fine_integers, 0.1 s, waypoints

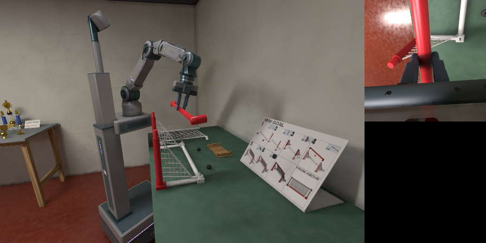R -2 -584 364, -22 15 -96, 80 -53 -27, 21. Base. Camera -549 -1131 492, 69 68 -24, 69 -72 -4
-178,-58358,36438,-25513,-13734,1821,2078,0,0,0

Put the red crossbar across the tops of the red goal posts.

-136,-58305,36458,-25499,-13749,1822,0,1,-1,-1
